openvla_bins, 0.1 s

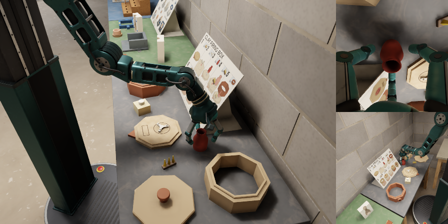R 124 88 952, 1 78 62, -93 -23 30, 79, tips 0 -48 152, 42 24 152, -41 24 152. Base. Camera 725, -1 -78 -62

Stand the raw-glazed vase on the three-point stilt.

128 131 130 128 128 128 137 128 128 128 128 128 128 128 128 128 128 128 128
